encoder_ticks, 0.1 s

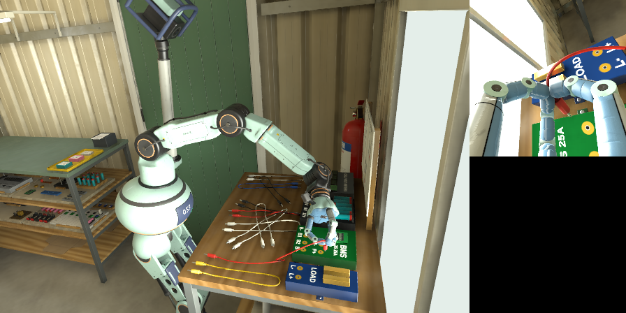R joints 3 62 62 -79 63 -79, 680 -255 103, 19 -89 -42, -46 29 -84, 0, tips 0 -6 132, 9 6 133, -6 3 133. Torso joints 299. Base. Camera 714 -1019 711, -33 86 -39, 94 32 -9
2079,2752,2753,1153,2769,1148,0,0,-6,132,9,6,133,-6,3,133,299,0,0,2048

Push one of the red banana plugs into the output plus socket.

2079,2751,2756,1151,2767,1152,0,0,1,127,-1,0,125,5,-3,124,299,0,0,2048
